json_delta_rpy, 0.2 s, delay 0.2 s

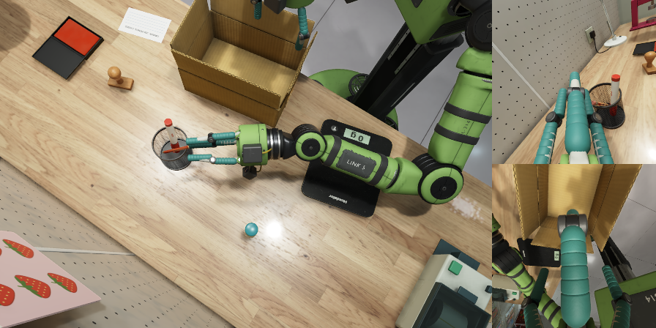R 409 53 280, 0 0 -100, 0 -100 0, 102. L 654 203 183, 96 -28 -2, -27 -96 8, 26. Camera 633 440 897, -9 -23 -97, -95 32 1

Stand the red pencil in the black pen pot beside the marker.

{"left": {"position": {"x": 0.4, "y": 0.9, "z": 0.5}}}
